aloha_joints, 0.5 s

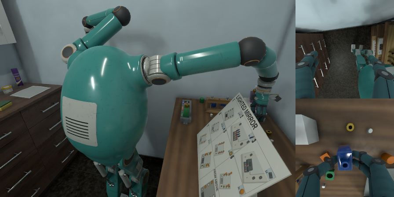R joints 59 110 -84 79 119 -60 143, 304 -680 84, 0 0 -100, -97 -24 0, 29, tips 0 -23 145, 12 23 147, -12 23 146. L joints 154 -9 115 132 -127 -82 7, 283 329 319, 0 0 -100, 0 -100 0, 126, tips 0 75 145, 12 -74 147, -12 -74 147. Torso joints 467. Base. Camera -564 -470 559, 81 38 -45, 42 -91 -3
[2.691, -0.162, 2.001, 2.301, -2.210, -1.428, 0.124, 1.00, 0.000, 0.075, 0.145, 0.012, -0.074, 0.147, -0.012, -0.074, 0.147, 1.030, 1.919, -1.459, 1.381, 2.076, -1.052, 2.497, 0.23, 0.000, -0.023, 0.145, 0.012, 0.023, 0.147, -0.012, 0.023, 0.146, 0.467, 0.000, 0.000, 0.000]

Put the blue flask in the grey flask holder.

[2.688, -0.162, 2.003, 2.301, -2.209, -1.426, 0.124, 1.00, 0.000, 0.075, 0.145, 0.012, -0.074, 0.147, -0.012, -0.074, 0.147, 1.154, 2.113, -1.444, 1.912, 1.882, -1.051, 2.533, 0.11, 0.000, -0.009, 0.140, 0.012, 0.012, 0.143, -0.012, 0.011, 0.143, 0.467, 0.000, 0.000, 0.000]
